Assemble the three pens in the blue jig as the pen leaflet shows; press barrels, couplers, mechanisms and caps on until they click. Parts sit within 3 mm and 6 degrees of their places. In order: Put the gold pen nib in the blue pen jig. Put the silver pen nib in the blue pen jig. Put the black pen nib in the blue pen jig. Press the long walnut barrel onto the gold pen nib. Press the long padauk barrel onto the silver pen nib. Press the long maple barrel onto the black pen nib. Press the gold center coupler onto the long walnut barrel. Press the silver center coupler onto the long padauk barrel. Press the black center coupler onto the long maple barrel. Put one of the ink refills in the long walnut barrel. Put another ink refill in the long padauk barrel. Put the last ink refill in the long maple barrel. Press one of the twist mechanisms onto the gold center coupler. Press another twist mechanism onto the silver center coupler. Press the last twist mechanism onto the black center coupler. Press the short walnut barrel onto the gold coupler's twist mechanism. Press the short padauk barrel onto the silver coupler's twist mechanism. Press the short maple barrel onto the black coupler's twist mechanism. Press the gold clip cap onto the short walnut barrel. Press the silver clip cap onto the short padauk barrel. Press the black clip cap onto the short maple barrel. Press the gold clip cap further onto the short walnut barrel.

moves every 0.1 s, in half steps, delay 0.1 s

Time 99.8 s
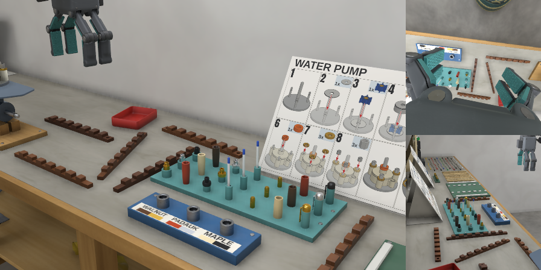C521 R441543464500600500433500574112e391417379

hold
B505500500
B518500500
B533500500
B542500500
B543500500
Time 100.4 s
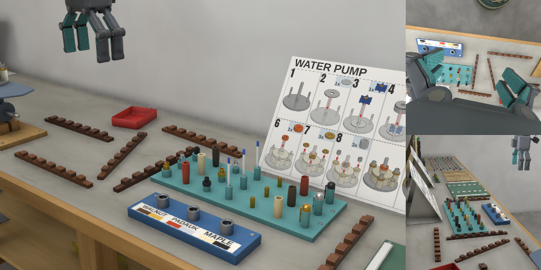C521 R448543471500600501433500574112e397417384

B537500500
B524500500
hold
hold
hold
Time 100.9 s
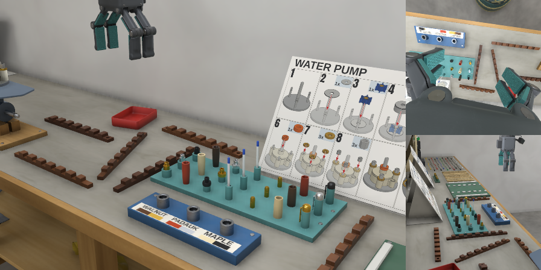C521 R458544480500600500433500574112e408417394

hold
hold
hold
hold
hold
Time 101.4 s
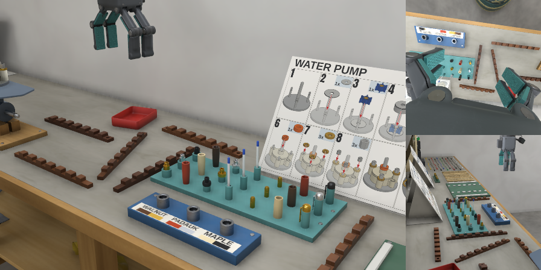C521 R458544480500600500433500574112e408417394

hold
R502508504500498500460
R504518506500498498460
R511534511500496498460
R515550519500494500460
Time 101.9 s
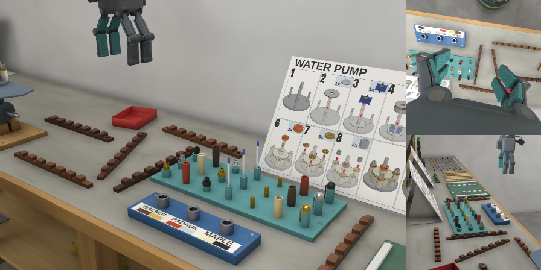C521 R458546480501600500432500573083e409418396

R522568527500494500460
R526580530500494500474
R528588532500492500500
R528592532500492500500
R530592534502492500500
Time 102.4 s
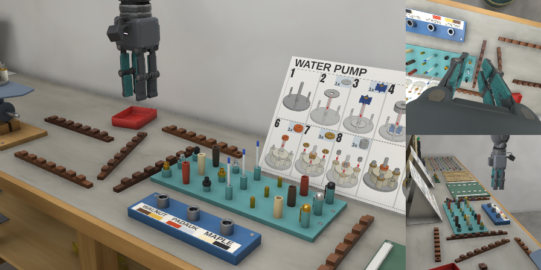C521 R465566488500600500427500569031e419428408

R530592534502492498500
R528590532502494498500
R526588530502494498500
R524578527502494500500
R519568521500494500500
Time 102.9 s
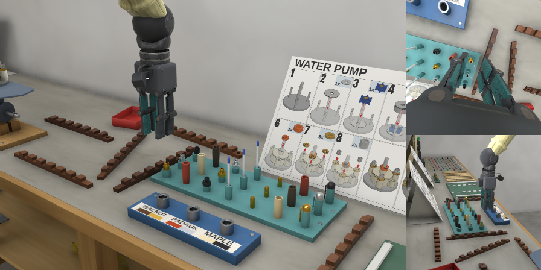C521 R473591497500600500423500564031e431445422

R513554515500494498500
R507542512
R502530504
R502522500502500500500
R502512500
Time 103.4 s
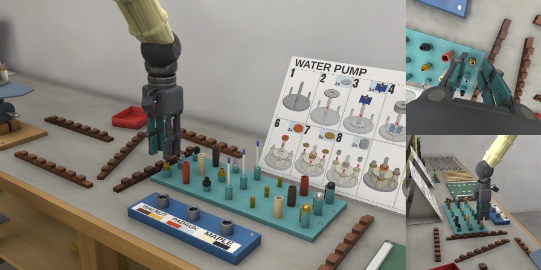C521 R475603500500600500421501561031e436456429

R500506500
hold
R498502500
hold
hold
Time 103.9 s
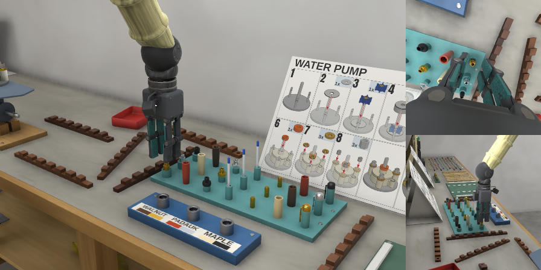C521 R475605500500600500421500561031e437457430

hold
R502510500
R504524500
R504532500
R502528502
R498518500
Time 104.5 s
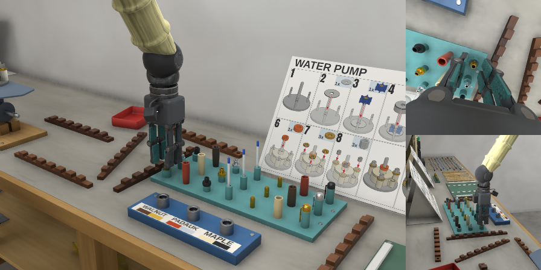C521 R476608500500600500421500561031e439460431

R498508500
hold
hold
R500500498500500500468
hold
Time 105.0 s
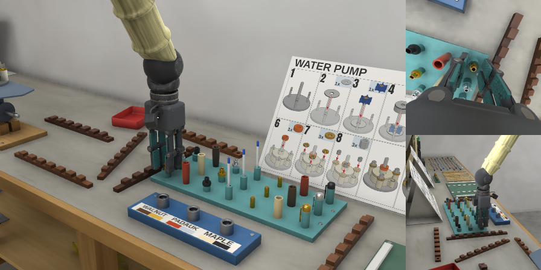C521 R476612500500600500421500561031e439462432

R500500500
hold
hold
hold
R500498500
R500492500
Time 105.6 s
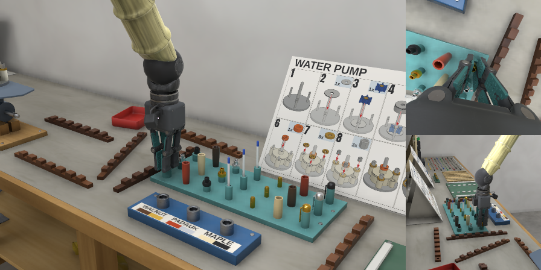C521 R476612500500600500421500561010e439462432

R500484500
R500472500
R500464496
R499464482
R500470464
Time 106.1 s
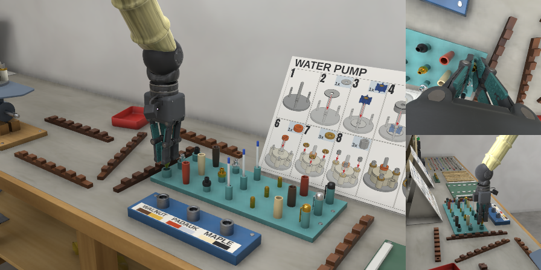C521 R476606499500600500421500561009e438458430

R502474438
R501476414
R502478400
R502480396
R502486404e512464439
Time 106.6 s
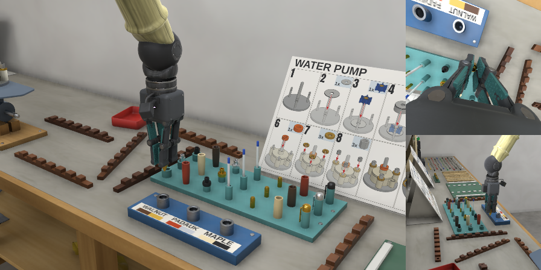C521 R477599478501600501421500562009e438447418

R501494418
R500502438
R501508458
R499516478
R500520494
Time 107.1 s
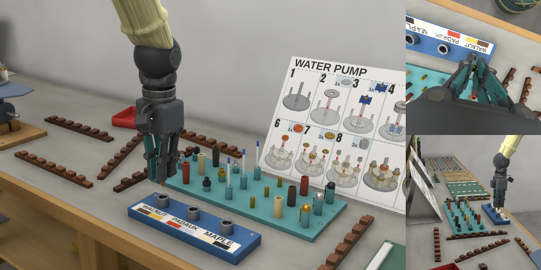C521 R477599461500600501421500561009e441440406

R500514500
R500508500
hold
hold
hold
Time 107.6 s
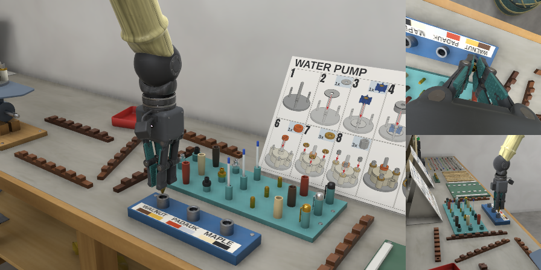C521 R477602460500600500421500561009e442442408

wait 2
R498504502
R498512502
R500518502
R500522500
R500524500
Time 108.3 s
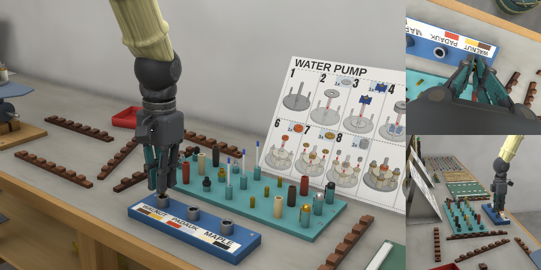C521 R477605461500600500421500561009e443444409

R500520500
R498514500
R498510500
hold
hold
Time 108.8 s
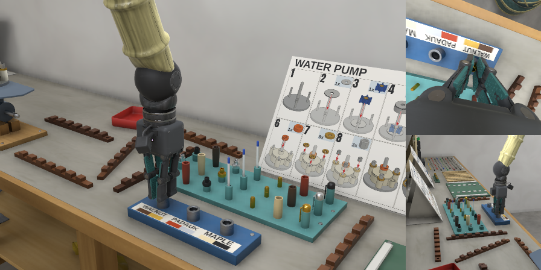C521 R477610460500600500421500562009e444447412

hold
hold
R500500502500500500510
R500500502500500500508
hold
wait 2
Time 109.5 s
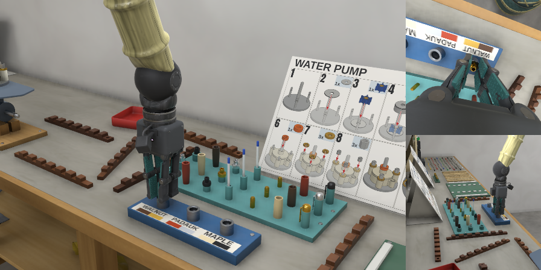C521 R477610461501600500421500561017e444447412

R498496500
R498490500
R500480500
R500474502500500500514
R503474512
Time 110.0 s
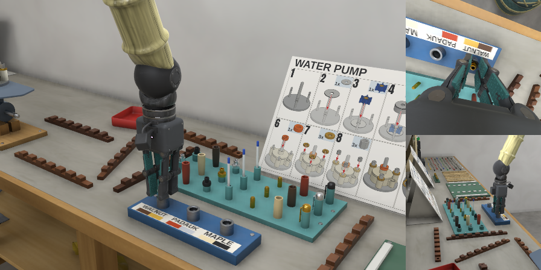C521 R477607461500600500421500561018e443446411

R504478528
R507486548
R510492566
R513494581
R516496591
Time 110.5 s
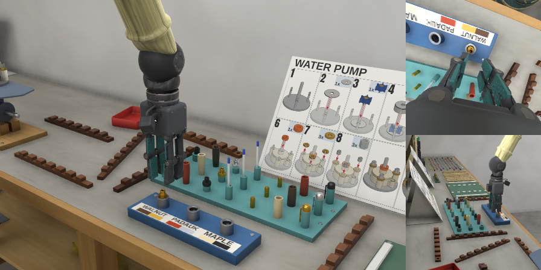C521 R479602470500600500421500561032e442446413

R514498595
R514500597
R514500593
R513502585
R512504573
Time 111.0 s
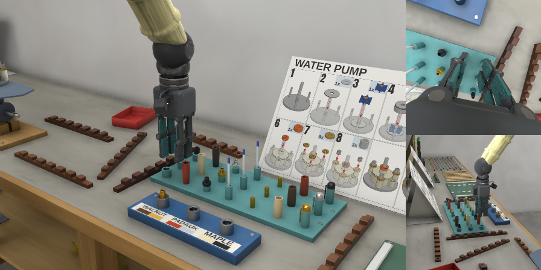C521 R483602495500600499421500561032e441456426

R510506562
R507512546
R504516532
R503518516
R502516504
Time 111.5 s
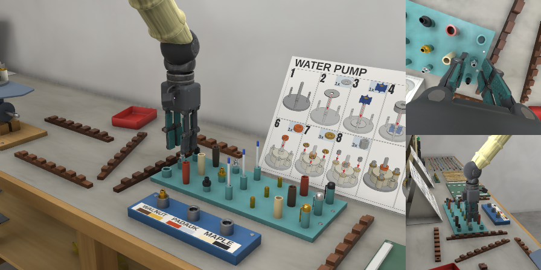C521 R485604511500600500421500561032e441466434

R500514500
R500508498
R500504500
hold
hold
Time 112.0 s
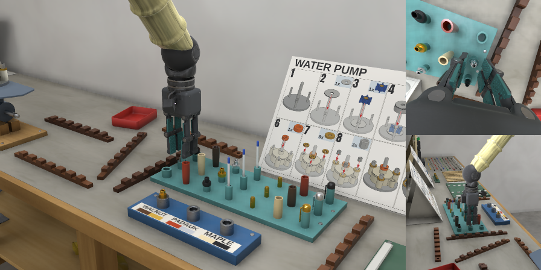C521 R485607511500600500421500561032e442468435

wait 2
R498506500
R498514500
R500520500
R500518500
R498512500
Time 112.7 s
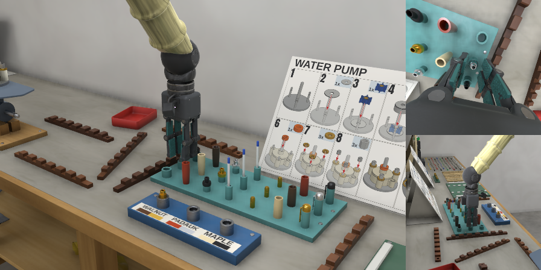C521 R485610511500600500421500561032e442469436

hold
hold
R500500498500500500468
hold
R500500500
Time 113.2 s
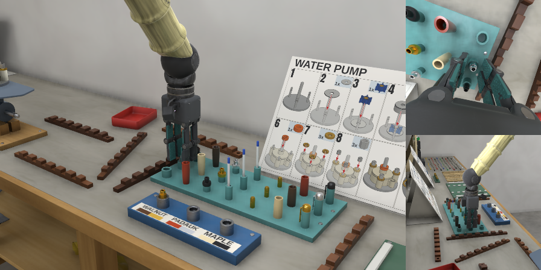C521 R485612511500600500421500561032e442470436

hold
hold
R500492500
R500484500
R498472500
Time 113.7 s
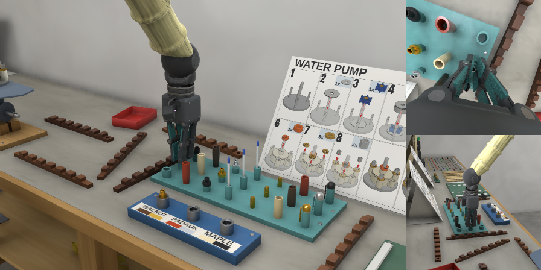C521 R485611511500600500421500561009e442470436

R500464498
R501456490
R503458478
R505464456e508460459
R508470433
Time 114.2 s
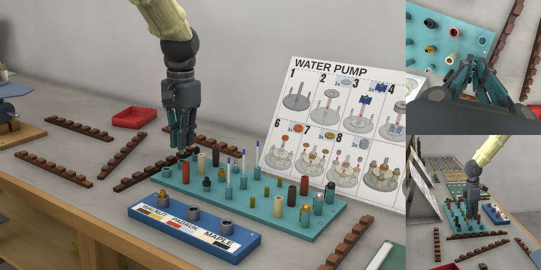C521 R485601508501600501421500561009e441463432

R511480415
R512488405
R510494401
R510496401
R512498401
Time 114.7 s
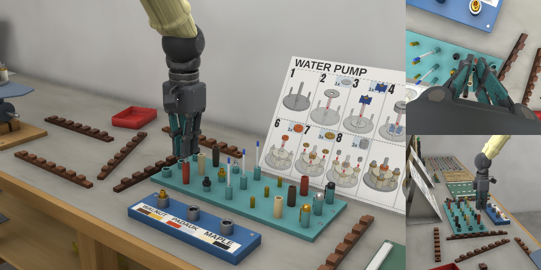C521 R488597484501600501421500561009e444451417

R512496401
R510498405
R511500411
R509502421
R506504436
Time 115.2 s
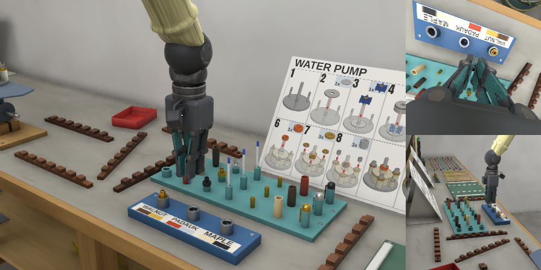C521 R492597458500600501421500561009e448443402

R505510452
R504514468
R503518484
R500518494
R500514500
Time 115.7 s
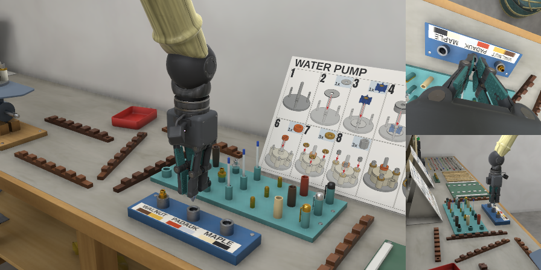C521 R493601448500600500421500561009e451443396

R500508500
hold
R498500500
hold
hold
hold
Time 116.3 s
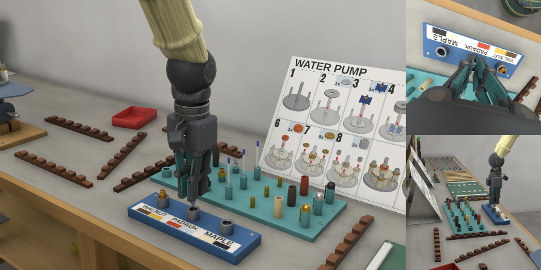C521 R493602448500600500421500562009e451444397

R500506500
R500512500
R498518500
R498522500
R500522500
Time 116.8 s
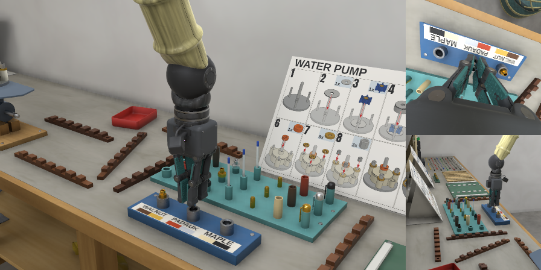C521 R493605448500600500421500561009e452445399

R500520500
R500514500
R498510502
hold
hold
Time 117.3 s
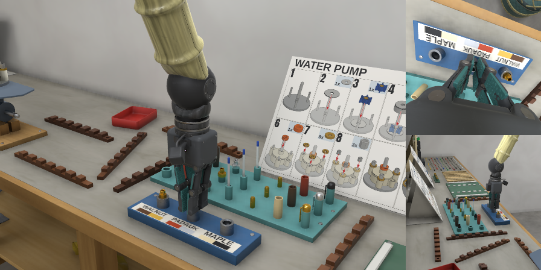C521 R493610448501600500421501562009e454448401

R498500502502500500510
R498500502502500500508
hold
hold
R500500500
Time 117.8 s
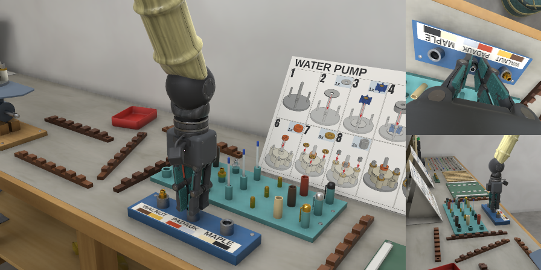C521 R493610448501600501421500562017e454448401

R500496500
R500490500
R500480500
R500472502500500500514
R499474516
